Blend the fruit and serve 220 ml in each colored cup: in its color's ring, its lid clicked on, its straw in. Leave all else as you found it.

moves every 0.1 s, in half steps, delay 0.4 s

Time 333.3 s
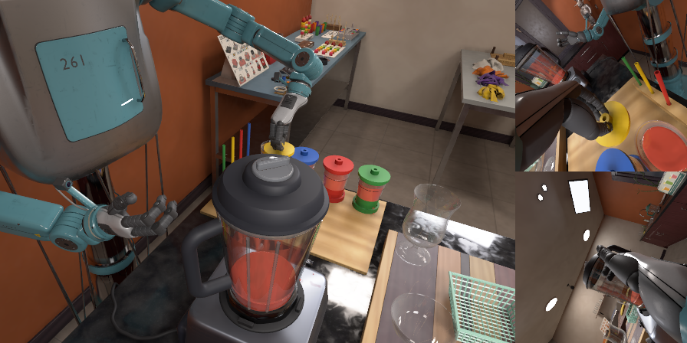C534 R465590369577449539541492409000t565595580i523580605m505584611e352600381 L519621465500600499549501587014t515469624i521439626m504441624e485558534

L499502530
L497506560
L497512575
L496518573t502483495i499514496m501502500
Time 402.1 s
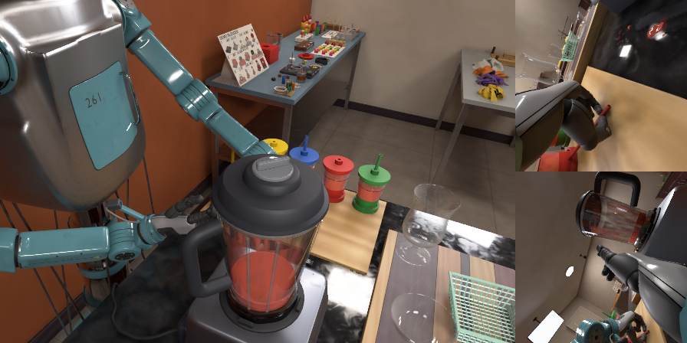C534 R478612400558449563570492429000t565595580i523580605m505584611e371621364 L535663429524593527424500565000t518463605i519444606m507456572e460602487

L498498500
L496492498
L496484496m500499498
L496480496t500498500i500501499m500500499
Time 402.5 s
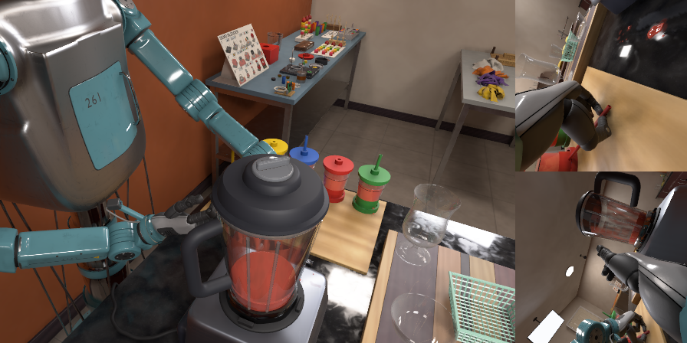C534 R478612400558449563570492429000t565595580i523580605m505584611e371621364 L535663429524593527424501565000t517464605i519445607m507456568e460602487

L496480496m500500501
L495482494
L497482494m500500502
L498482496
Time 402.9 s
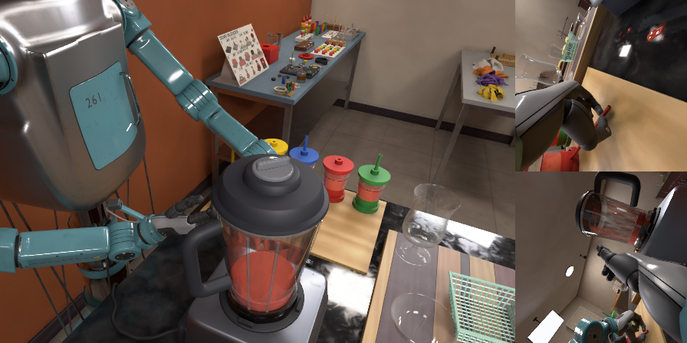C534 R478612400558449563570492429000t565595580i523580605m505584611e371621364 L534661429523593527424500565000t517464605i519445608m507456566e460602488

L498490498
hold
hold
hold
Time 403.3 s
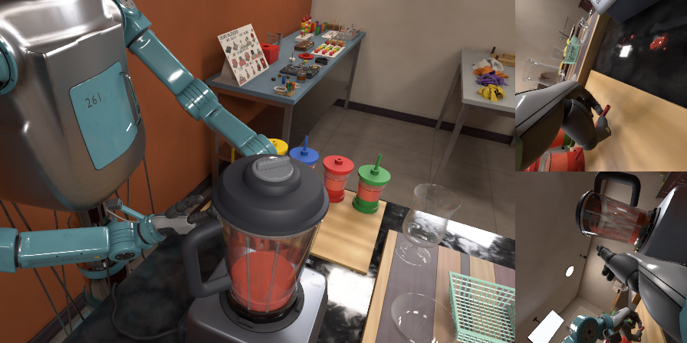C534 R478612400558449563570492429000t565595580i523580605m505584611e371621364 L533657428523593527424500565000t517463606i519444608m507456567e461602488

L491468491
L484436481498500500500
L487412485490496503500
L493402495482492506500e520484518
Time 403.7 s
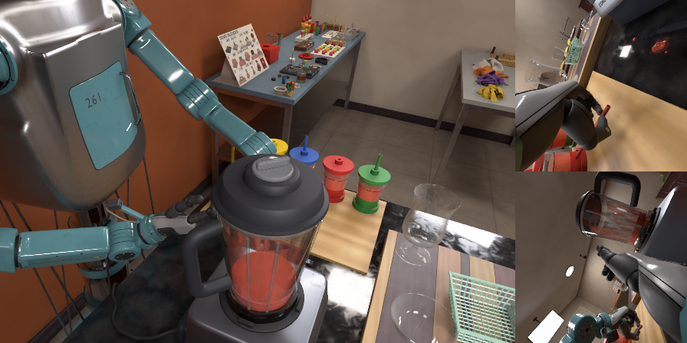C534 R478612400558449563570492429000t565595580i523580605m505584611e371621364 L533656427523593527424500565000t517463606i519444608m507456567e461602488

L505396506477490508500
L511398513473488510500
L514410519469488511500i501503499
L520424524469488511500t501499500
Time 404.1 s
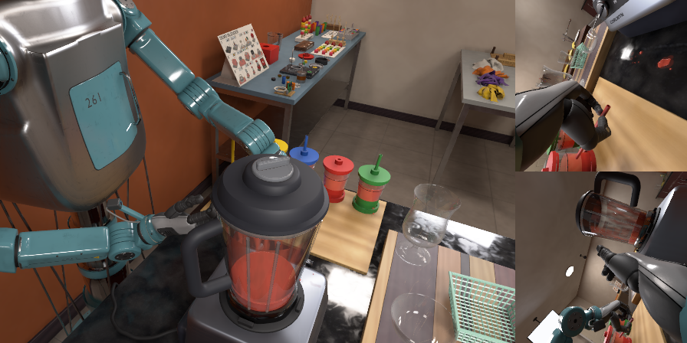C534 R478612400558449563570492429000t565595580i523580605m505584611e371621364 L530644425523594524423502564000t517463606i519444608m507456567e462601490

L525438530469488511500e517482539
L527446532467486511500e516480543
L527456536467486511500
L529462536469488511500
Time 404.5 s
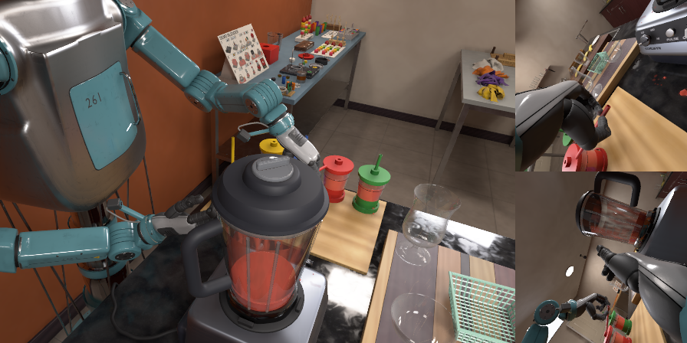C534 R478612400558449563570492429000t565595580i523580605m505584611e371621364 L532623426515599506418509557000t517463606i519444608m507456567e466597495

L529466536469488511500
L531466537467486509500
L531468537467486509500
L529468538469488511500
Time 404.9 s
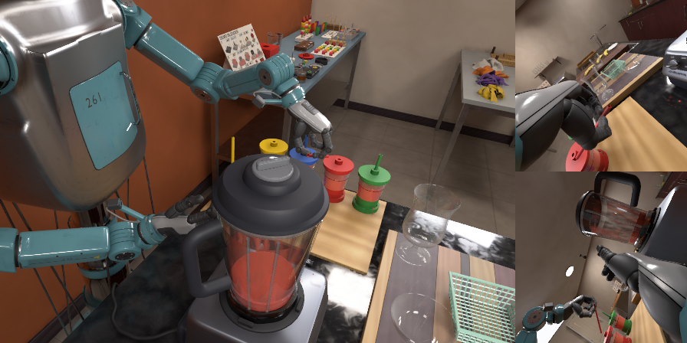C534 R478612400558449563570492429000t565595580i523580605m505584611e371621364 L537610432507598483412514545000t518464607i519445608m507456567e468594503

L529470538469488511500
L529470538469486511500
L529470536469486511500
L529468536467486509500
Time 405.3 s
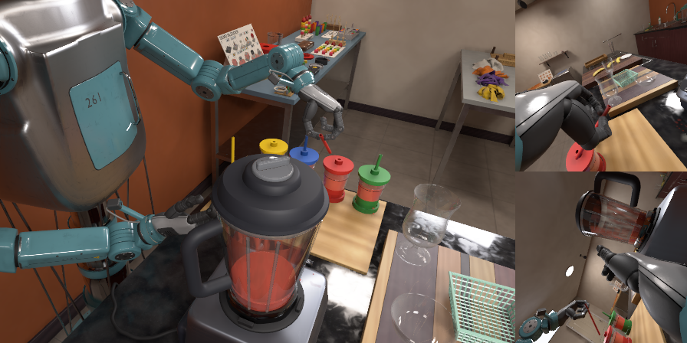C534 R478612400558449563570492429000t565595580i523580605m505584611e371621364 L543603439503592460407517533000t518464607i519445608m507456567e468594507

L529468536467486509500
L527474536469488511500
L527480536469488511500
L527488534469486509500
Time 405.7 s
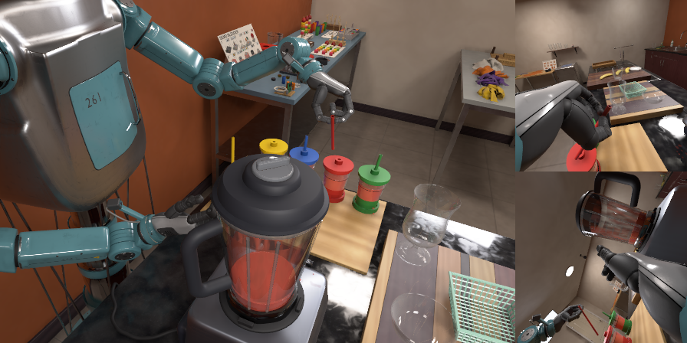C534 R478612400558449563570492429000t565595580i523580605m505584611e371621364 L550594447501578437403515518000t518464607i519445608m507456567e468594510

L525500530469486509500
L523510528469488511500
L522518526469488511500
L518522522473488508500
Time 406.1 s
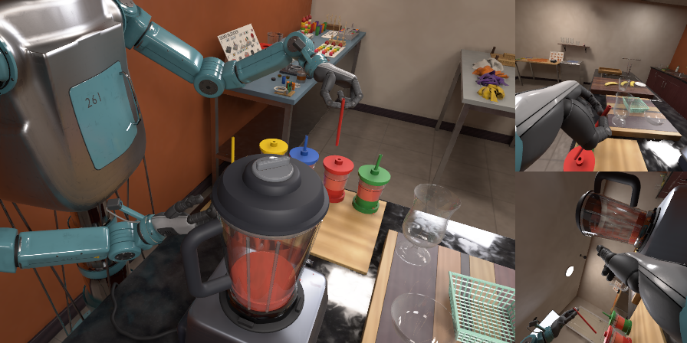C534 R478612400558449563570492429000t565595580i523580605m505584611e371621364 L557588454502561421401510506000t518464607i519445608m507456567e468594511

L509516513484492503500
hold
hold
hold
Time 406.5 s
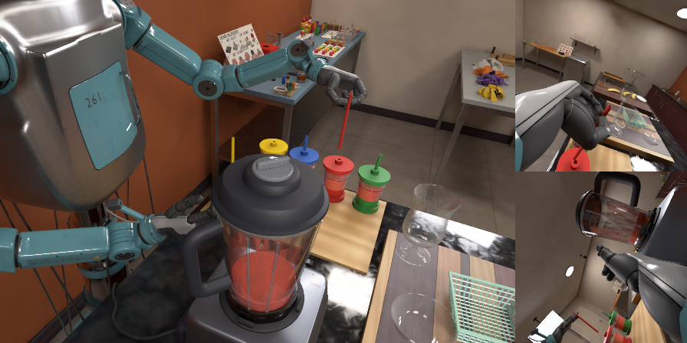C534 R478612400558449563570492429000t565595580i523580605m505584611e371621364 L562590460506541409400503495000t518464607i519445608m507456567e466596510

hold
L503506484512500501500
L503512470524502502500
L503512464528502501500
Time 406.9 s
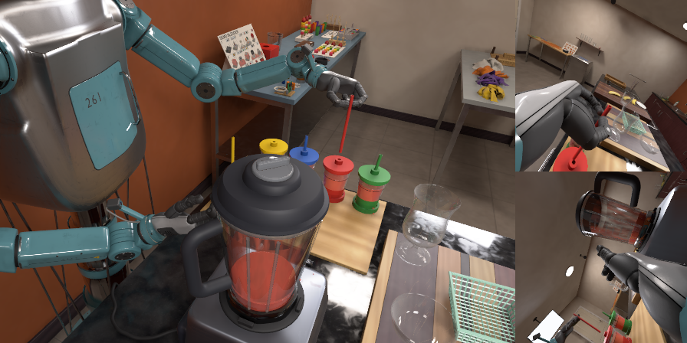C534 R478612400558449563570492429000t565595580i523580605m505584611e371621364 L562591461508537407400502492000t518464607i519445608m507456567e465597510

L503510468526500502500
L500506482516500501500
L499502494
hold
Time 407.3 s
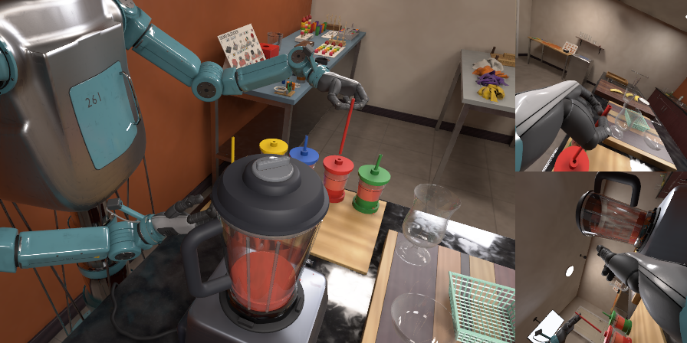C534 R478612400558449563570492429000t565595580i523580605m505584611e371621364 L563593458507545411400502493000t518464607i519445608m507456567e467595509

hold
hold
hold
L500506498502500500500
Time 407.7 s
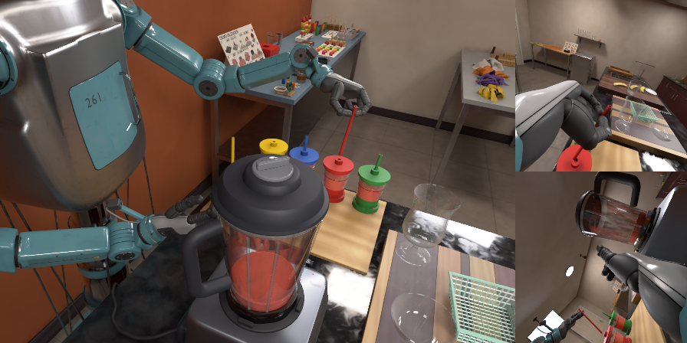C534 R478612400558449563570492429000t565595580i523580605m505584611e371621364 L563595454507555417400502493000t518464607i519445608m507456567e468593508

L497512494
L497514492
L499510492
L501510494
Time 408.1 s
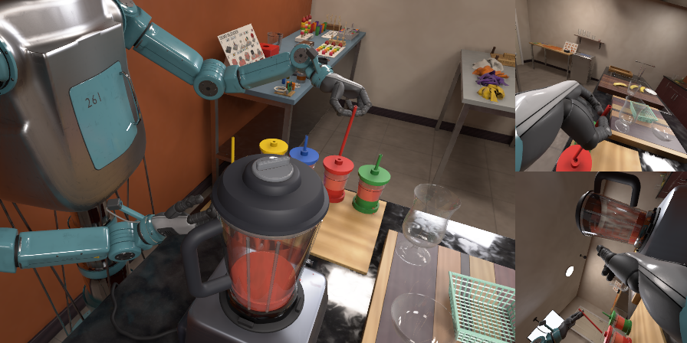C534 R478612400558449563570492429000t565595580i523580605m505584611e371621364 L563595454507555417400502493000t518464607i519445608m507456567e468593507

L500508496498500500500
L499504510490500499500
L498502524482500498500
L499504532478500498500
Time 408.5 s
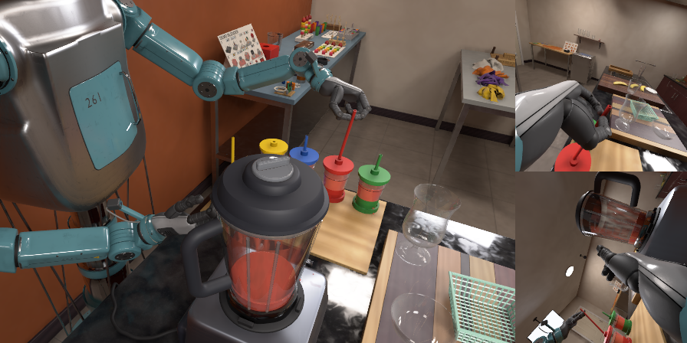C534 R478612400558449563570492429000t565595580i523580605m505584611e371621364 L563597452507556417400502493000t518464607i519445608m507456567e468594507

L499506530480500498500
L500502518488500499500
L499502506494500501500
hold
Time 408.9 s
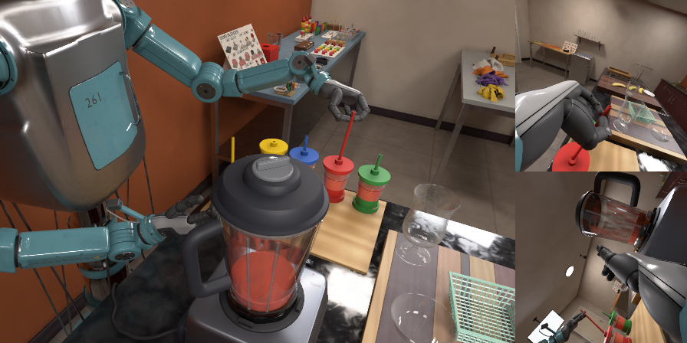C534 R478612400558449563570492429000t565595580i523580605m505584611e371621364 L563598454507550414400502493000t518464607i519445608m507456567e467596508

hold
L501508510492500499500
L500520518486500499500
L497540514490500499500
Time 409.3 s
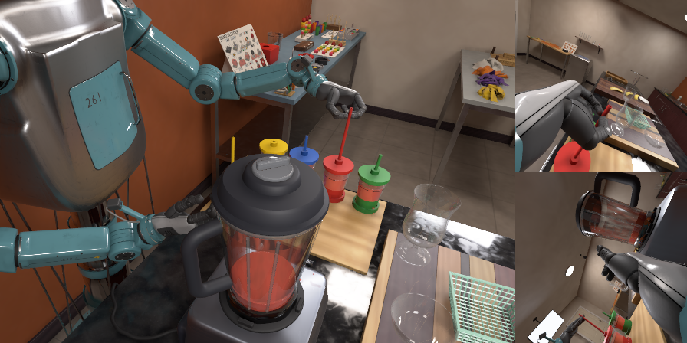C534 R478612400558449563570492429000t565595580i523580605m505584611e371621364 L562598458507541409400503493000t518464607i519445608m507456567e465598509

L498558504
L500572498
L502576500
L500572500
